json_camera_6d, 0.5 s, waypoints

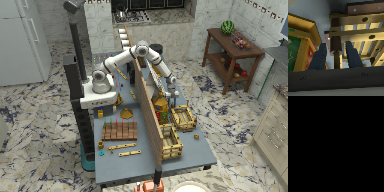R 241 83 1894, 8 97 25, 98 -12 15, 35. Base. Camera 1369, 0 -77 -64
{"arm": {"position": [0.241, 0.083, 1.894], "rotation": [-0.169, -0.230, 0.958, 0.982, -0.117, 0.145], "gripper": 0.035}, "base": [0.000, 0.000, 0.000]}

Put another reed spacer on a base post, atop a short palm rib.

{"arm": {"position": [0.224, -0.027, 1.830], "rotation": [-0.323, -0.258, 0.911, 0.938, -0.217, 0.271], "gripper": 0.042}, "base": [0.000, 0.000, 0.001]}
